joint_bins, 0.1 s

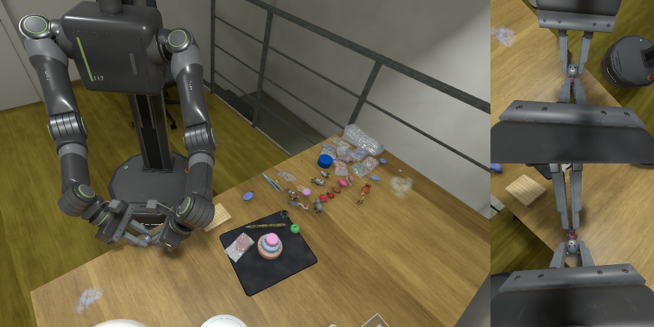R joints 61 -16 35 37 -68 118, 657 178 766, 11 70 -71, 99 -15 0, 25. L joints 57 21 42 55 -106 -95, 665 221 793, -11 -57 -81, -98 19 1, 6. Torso joints 585. Camera 1056 397 1510, -70 8 -71, 2 100 9

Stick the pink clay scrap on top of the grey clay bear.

128 128 128 128 128 128 51 128 128 127 128 129 127 16 128
